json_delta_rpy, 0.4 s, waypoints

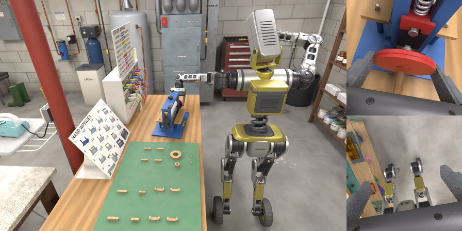R 395 -80 361, 0 0 -100, 0 -100 0, 110. L 327 514 79, -70 10 -70, 15 99 -1, 89. Base. Camera -1138 393 833, 86 9 -50, 8 -100 -4

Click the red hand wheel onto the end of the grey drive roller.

{"right": {"position": {"x": -0.3, "y": 0.1, "z": 0.0}}, "left": {"position": {"x": -5.4, "y": 1.3, "z": -0.1}, "grip": 0.71}, "base": {"forward": -0.6, "left": 0.0, "turn_left": 0.0}}
